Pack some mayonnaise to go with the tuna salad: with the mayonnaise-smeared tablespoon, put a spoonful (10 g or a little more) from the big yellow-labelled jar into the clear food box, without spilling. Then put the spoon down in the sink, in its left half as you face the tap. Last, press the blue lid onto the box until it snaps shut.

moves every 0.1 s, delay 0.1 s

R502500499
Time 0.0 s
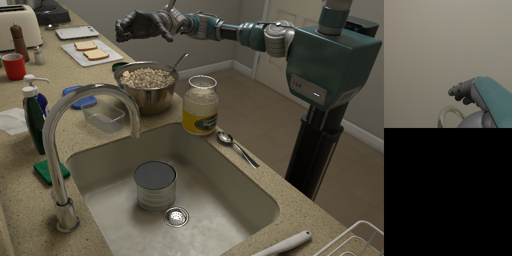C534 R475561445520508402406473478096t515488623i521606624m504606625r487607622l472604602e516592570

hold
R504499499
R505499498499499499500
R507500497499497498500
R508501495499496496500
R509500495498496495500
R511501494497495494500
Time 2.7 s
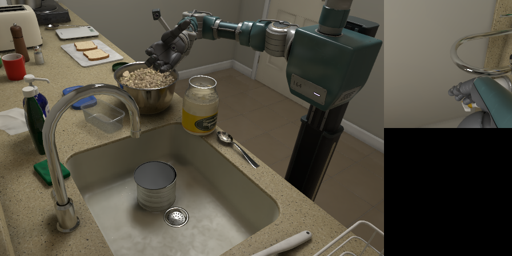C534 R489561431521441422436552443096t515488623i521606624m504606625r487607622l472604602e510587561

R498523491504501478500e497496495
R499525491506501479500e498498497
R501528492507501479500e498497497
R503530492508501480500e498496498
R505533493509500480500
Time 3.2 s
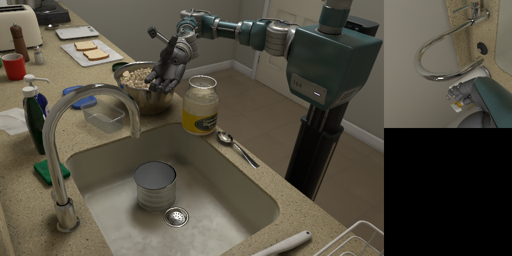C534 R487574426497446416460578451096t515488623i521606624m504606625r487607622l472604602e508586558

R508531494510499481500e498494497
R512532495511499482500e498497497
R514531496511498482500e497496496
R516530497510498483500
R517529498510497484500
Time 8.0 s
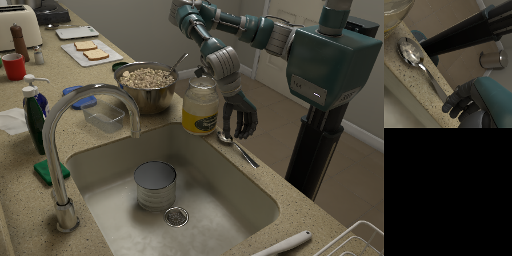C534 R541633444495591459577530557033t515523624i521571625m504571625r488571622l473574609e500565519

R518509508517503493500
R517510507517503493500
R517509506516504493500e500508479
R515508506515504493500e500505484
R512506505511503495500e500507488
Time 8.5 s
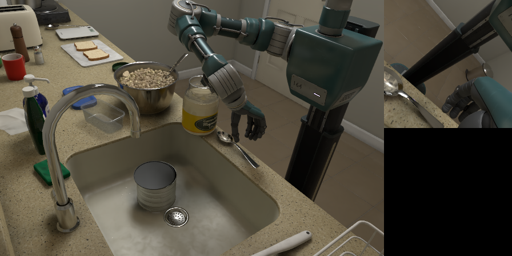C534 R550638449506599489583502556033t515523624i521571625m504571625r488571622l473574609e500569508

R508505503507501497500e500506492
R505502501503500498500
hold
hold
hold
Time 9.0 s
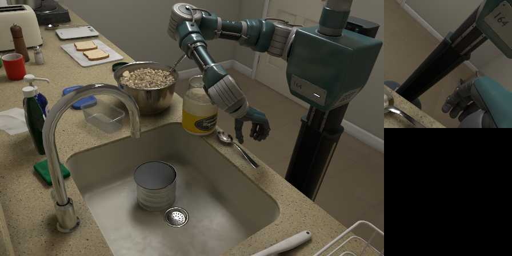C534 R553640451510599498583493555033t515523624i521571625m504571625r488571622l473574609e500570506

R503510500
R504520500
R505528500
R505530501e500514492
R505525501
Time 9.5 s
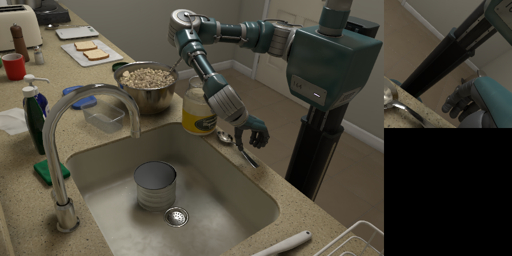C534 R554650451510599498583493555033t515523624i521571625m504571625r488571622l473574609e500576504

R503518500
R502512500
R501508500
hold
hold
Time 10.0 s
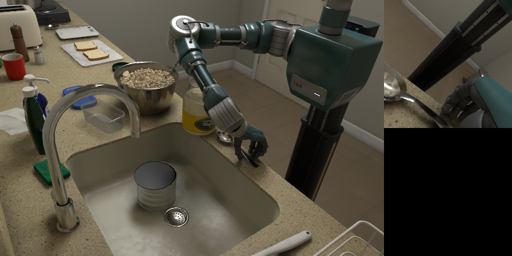C534 R554657451510599497583493555033t515523624i521571625m504571625r488571622l473574609e500579503

hold
R502501499
hold
R502501499
hold
Rt499499500
hold
Rt499502500i500497500m500497500r500497500l500497500
Rt499504500i500495500m500495500r500495500l500495500
Ri500495500m500495500r500495500l500495500
R502501500501500500500t499504500i500495500m500495500r500495500l500495500
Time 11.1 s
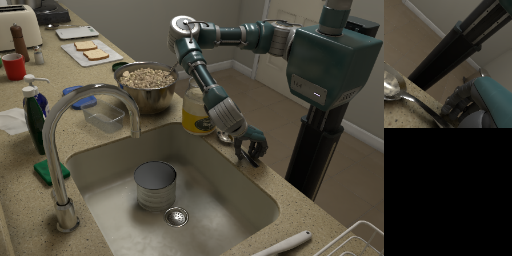C534 R554657451510600497583493555027t516524624i521567625m504567625r488567622l473569609e500579503

R502501500t499504500i500495500m500495500r500495500l500495500
Rt500505500i500495500m500495500r500495500l500495500
Rt500505500i500495500m500495500r500495500l500495500
Rt500506500i500495500m500495500r500495500l500495500
Rt500506500i500495500m500495500r500495500l500495500
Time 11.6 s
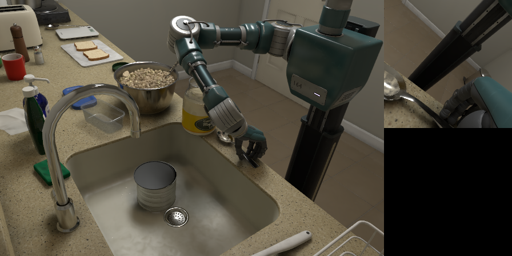C534 R554657451509600498583493555016t515528625i521560626m504560626r488560622l472562609e500579502

Rt500506500i500494500m500494500r500495500l500495500
Rt500502500i500494500m500499500r500494500l500495500
Rt500505499i500498499m500499499r500494500l500494500
Rt501510497i500497498m500498498
Rt501511497
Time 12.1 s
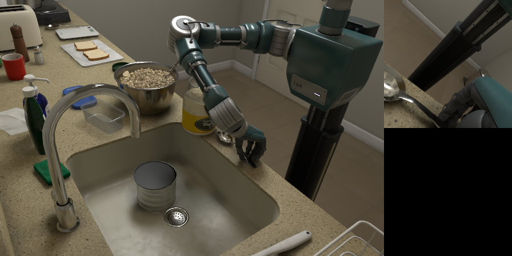C534 R554657451509600498583493555012t515530625i521557626m504557626r488551622l472554609e500579502

Rt501511497i500495498m500496499
hold
hold
R502496500
R502491500
R501486500
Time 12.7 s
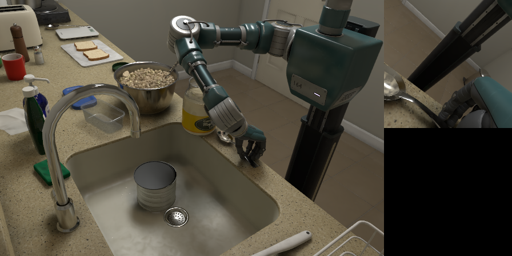C534 R554655451510600498583493555011t515531625i522557625m504557626r488551622l472553609e500579503

R501483500
R501484500e500488504
R502488500
R502493499
hold
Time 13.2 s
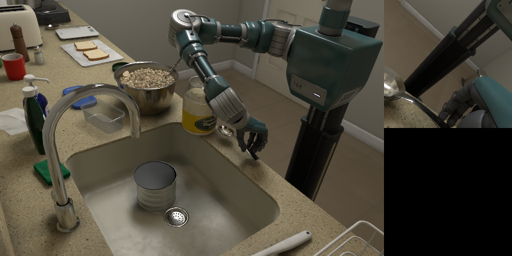C534 R554648451510600498583493555011t515531625i522557626m504557626r488551622l472553609e500574504

hold
hold
R501492500
R501483499500501499500
R500470498
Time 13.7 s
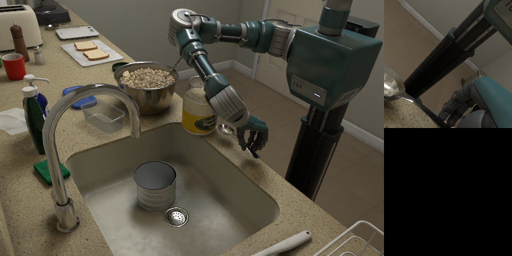C534 R554645451511599498584492554011t515531625i522557626m504557626r488551622l472553609e500573505

R500459498500501498500e502481507
R500451498500502498500e503476509
R499448497500502498500e503477510
R498448498500502497500e503480512
R496451499499504497500e503483515
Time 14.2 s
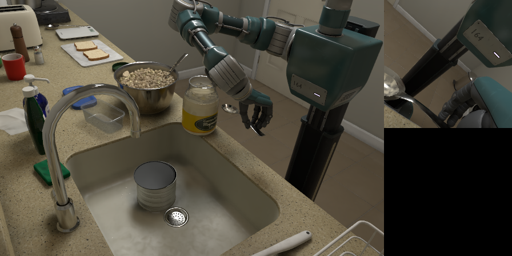C534 R553620450515599497585489552011t515531625i522557626m504557626r488551622l472553609e501562510

R491458502496507498500e502487525
R487464506493509498500e502491534
R483469510490511497500e502498543
R480473511489513497500e504501546
R479475511489514497500
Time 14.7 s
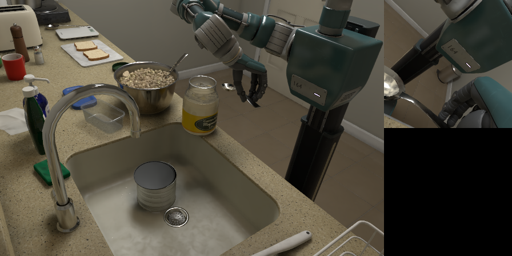C534 R545601452518596480592490538011t515531625i522557626m504557626r488551622l472553609e503558528

R480476510489514498500
R480475510489514498500
R481475511488514498500
R481478512488514498500
R482481514488513499500e515509539
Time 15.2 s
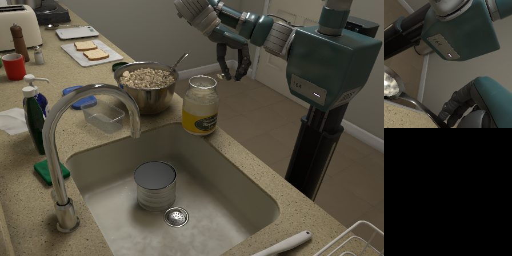C534 R533588457514588456599491515011t515531625i522557626m504557626r488551622l472553609e507562550

R484486515487513501500e517511538
R486490517487512503500e519514539
R486493518487512504500
R487495519487512504500t499509498i499494498
R487496519486512504500
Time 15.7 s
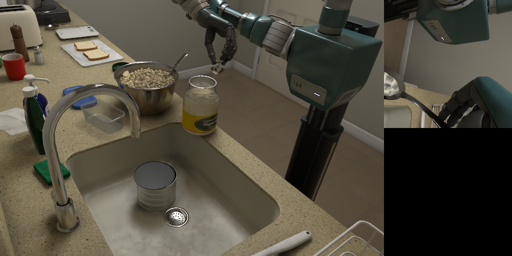C534 R523582466499575434600496493011t515531625i522557626m504557626r488551622l472553609e517570570

R487495519486511504500
R487495518487511504500
R487495517487512504500
R488496517487511503500
R489496516488510503500
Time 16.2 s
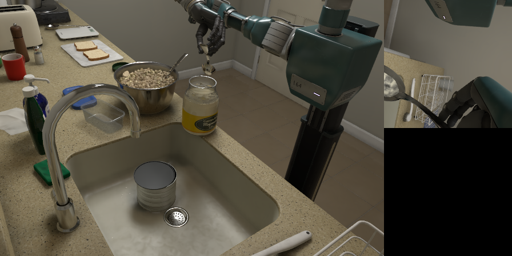C534 R514579475479556420596498473011t515531625i521557625m504557626r488551622l472553609e531580586

R492497511491507503500
R496498506495505502500
R499499502
R501499500499501500500
R501500500
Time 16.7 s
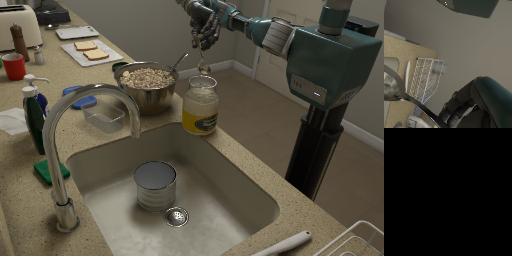C534 R511577479471547417594497466011t515531625i521557625m504557626r488551622l472553609e537583590

hold
R502501500
R502507500t501510498m501496498
R502515501499500500500
R502526503497500500500
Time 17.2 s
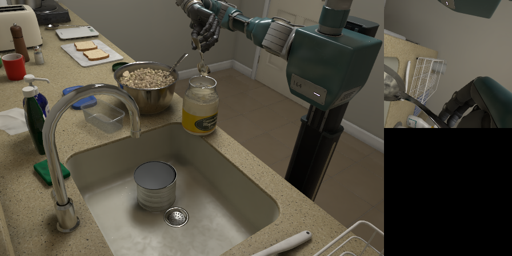C534 R511581479471547416594497466011t515531625i521557625m504557626r488551622l472553609e539584591

R502533504497500500500
R503534504498500500500e517510509
R504530504e513510505
R504527504499500501500e514507507
R504525504e513504506
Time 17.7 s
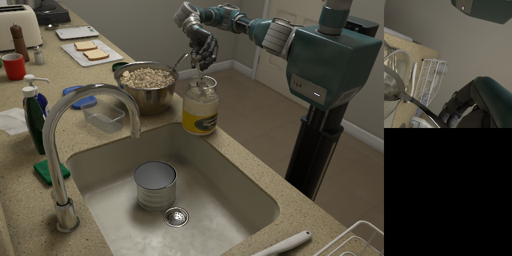C534 R512597482471543415594496466011t515531625i521557625m505557626r488551622l472553609e546588595

R504526504
R503522503502500499500
R502516501505500497500
R500508498508500496500
R499501495511500494500
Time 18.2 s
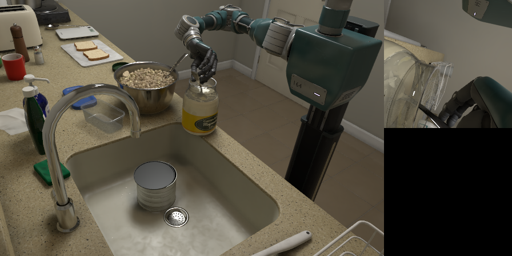C534 R512608483472549417594495465011t515531625i521557625m505557626r488551622l472553609e547588596

R497496492513500493500
R495493490514500493500
R494493488514500493500
R493493485513500493500t500507498m499498500r500499500l500498500
R493493484513500493500i500496499
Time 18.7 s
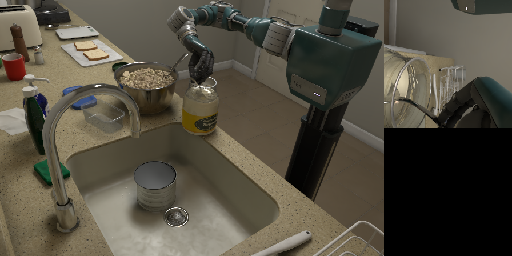C534 R510606478480570432593491464003t515536624i521554625m505554624r488551622l472553609e533583587

R493493484513500493500i500495499
R493494485513500493500m500499500r500499500
R494495486513500493500
R494497487513500493500
R495499489514500493500i499494498m500499500r500499500l500499500e480487476
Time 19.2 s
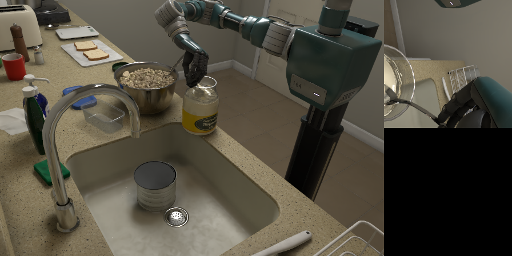C534 R506604471491587451592488462001t515537624i522554625m504553625r488549622l472551609e519576574

R496502491515500493500e482487476
R498504492515500492500e483489475
R498505493515500492500t500504499i500498500m500499500r500502500l500503500e485490476
R499504494512500494500
R500503496509500496500
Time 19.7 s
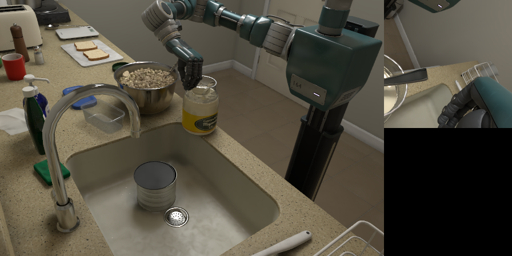C534 R504607468503597476590487458000t515540623i521551625m504552625r488550622l472552609e510570561

R501502498t501504499m500499500
Ri500497499
R501500500500500500500
Rt500501500i500498499
hold
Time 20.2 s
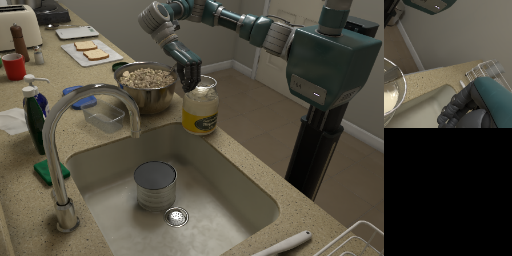C534 R504607468505598480590487458000t515541623i521551625m504551625r488551622l472553609e509570558

hold
hold
hold
hold
R502499500
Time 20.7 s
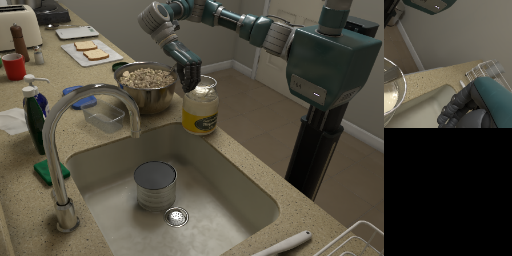C534 R504607468505598480590487458000t515540624i521551625m504551625r488551622l472553609e509570558

hold
hold
hold
hold
hold
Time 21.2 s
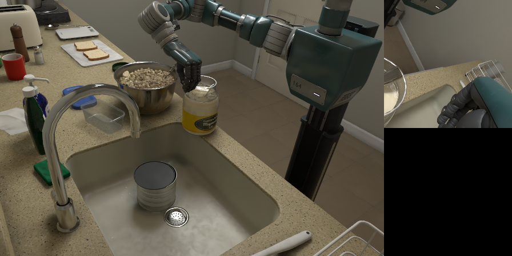C534 R504607468505598480590487458000t515540624i521551625m504551625r488551622l472553609e509570559

hold
hold
hold
hold
hold
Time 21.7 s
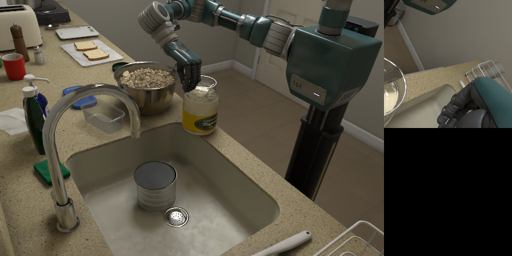C534 R504607468505598480590487458000t515540624i521551625m504551625r488551622l472553609e509570559

hold
hold
hold
hold
hold
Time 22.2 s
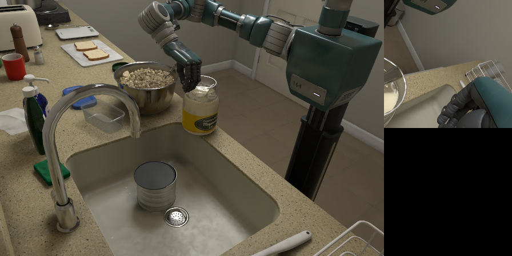C534 R504607468505598480590487458000t515540624i521551625m504551625r488551622l472553609e509570559

hold
hold
hold
hold
hold
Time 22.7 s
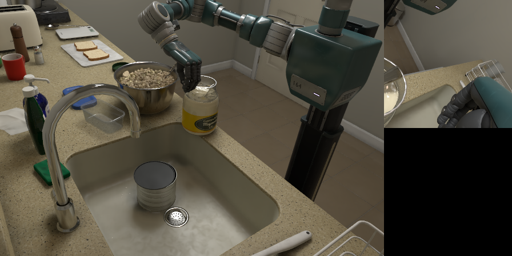C534 R504607468505598480590487458000t515540624i521551625m504551625r488551622l472553609e509570559

hold
hold
hold
hold
hold
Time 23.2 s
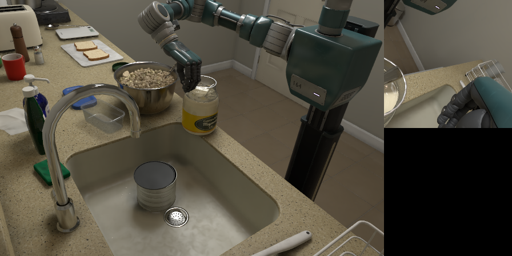C534 R504607468505598480590487458000t515540624i521551625m504551625r488551622l472553609e509570559

hold
hold
hold
hold
hold
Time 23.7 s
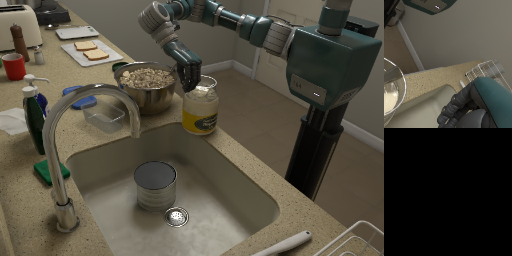C534 R504607468505598480590487458000t515540624i521551625m504551625r488551622l472553609e509570559

hold
hold
hold
hold
hold
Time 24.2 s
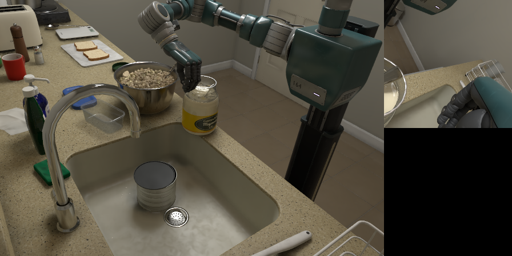C534 R504607468505598480590487458000t515540624i521551625m504551625r488551622l472553609e509570559

hold
hold
hold
hold
hold
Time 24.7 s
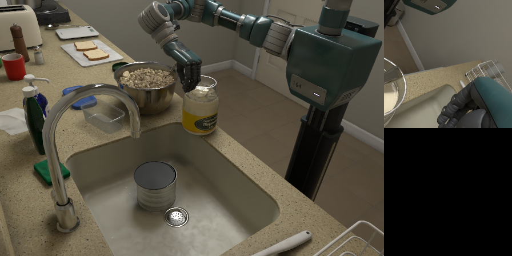C534 R504607468505598480590487458000t515540624i521551625m504551625r488551622l472553609e509570559

hold
hold
hold
hold
hold
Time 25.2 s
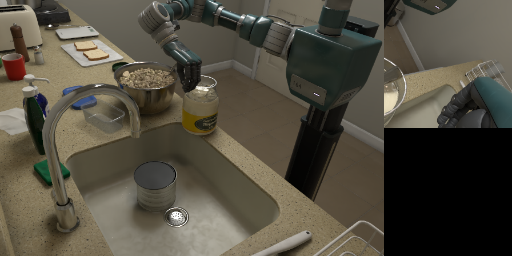C534 R504607468505598480590487458000t515540624i521551625m504551625r488551622l472553609e509570559

hold
hold
hold
hold
hold
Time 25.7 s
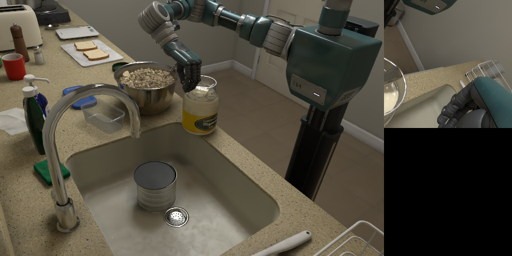C534 R504607468505598480590487458000t515540624i521551625m504551625r488551622l472553609e509570559

hold
hold
hold
hold
hold
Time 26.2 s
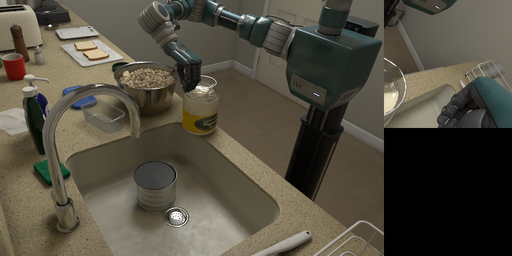C534 R504607468505598480590487458000t515540624i521551625m504551625r488551622l472553609e509570559

hold
hold
hold
hold
hold
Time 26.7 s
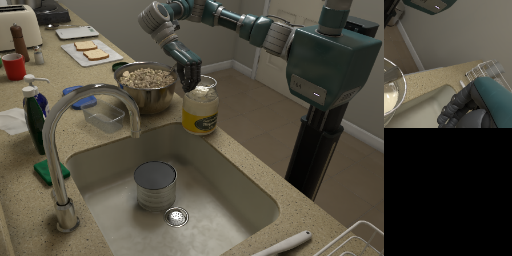C534 R504607468505598480590487458000t515540624i521551625m504551625r488551622l472553609e509570559

hold
Rt500496501i500507502m500503501r500500499
Rt500483503i501523504m500517504r502492491l503496498
Rt500466503i502536503m501531504r503483472l509486485
Rt501459501i502543499m502542502r502487454l510482466
